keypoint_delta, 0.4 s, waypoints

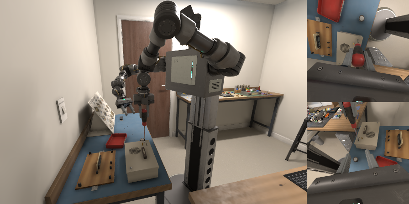R -160 317 870, 51 54 -67, -80 1 -60, 44. L -54 280 730, -1 100 1, 98 0 21, 29. Base. Camera 518, 0 27 96, 100 0 0

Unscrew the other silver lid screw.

R500500500 L499501500471499477536499524 B500500500
